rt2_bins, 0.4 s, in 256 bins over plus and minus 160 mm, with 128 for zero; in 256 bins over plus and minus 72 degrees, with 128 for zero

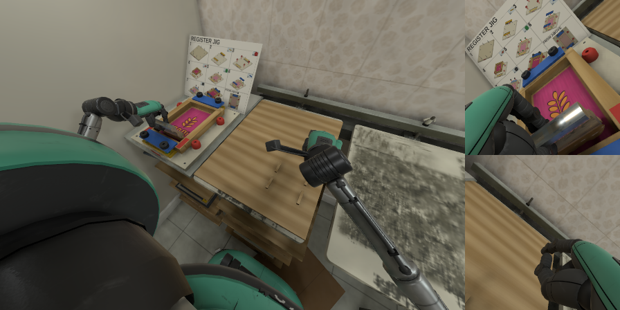R 484 48 897, 34 2 -94, 94 6 34, 0, tips 33 78 95, 29 110 122, 5 40 64, -10 38 58, -22 38 55. L 363 573 894, 24 7 -97, -97 -3 -25, 6, tips 16 -28 123, 23 -48 125, 5 -48 123, -10 -43 56, -22 -42 51. Base. Head 33 44. Camera 108 63 1278, 51 38 -77, 54 -84 -6

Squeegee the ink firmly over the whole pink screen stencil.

0 128 128 128 128 128 128 255 128 128 128 128 128 128 128 128 128 128 128 128 128 128 128 133 128 138 128 128 128 255 127 128 128 128 128 128 128 128 128 128 128 128 128 128 128 128 128 128 128 128
